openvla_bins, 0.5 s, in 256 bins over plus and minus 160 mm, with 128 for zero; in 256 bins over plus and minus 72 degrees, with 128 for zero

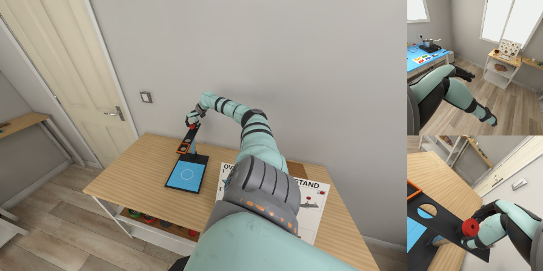R -68 -58 819, 1 80 60, -92 -23 31, 40, tips 12 13 105, 18 66 105, 4 65 106. L -533 178 -28, -36 12 93, 82 -44 37, 81, tips 13 10 103, 18 -89 104, 3 -89 105. Base. Head -60 37. Camera 728, 0 -80 -60

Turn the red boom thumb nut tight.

127 128 128 128 163 155 52 129 134 127 127 123 127 128 126 128 128 128 128 128 128 128 255 128 128 128 128 128 128 128 128 128 128 128 128 128 128
